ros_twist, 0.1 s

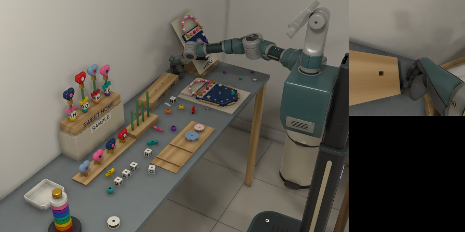R 768 -347 -2, 0 0 -100, 87 -49 0, 7, tips 17 31 107, 18 63 108, 7 43 74, -10 40 66, -22 39 60. Base. Camera -147 1460 1155, 38 -73 -57, -89 -46 0

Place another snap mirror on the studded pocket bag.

twist: {linear: {x: 0.000, y: 0.000, z: 0.000}, angular: {x: 0.00, y: 0.00, z: 0.00}}
gripper: {position: 0.005}
thumb: {thumb_x: 0.000, thumb_y: -0.014, thumb_z: -0.003}
index: {index_x: 0.000, index_y: 0.000, index_z: 0.000}
middle: {middle_x: 0.000, middle_y: 0.000, middle_z: 0.000}
ring: {ring_x: 0.000, ring_y: 0.000, ring_z: 0.000}
little: {little_x: 0.000, little_y: 0.000, little_z: 0.000}
cmd_vel: {linear: {x: 0.000, y: 0.000}, angular: {z: 0.00}}
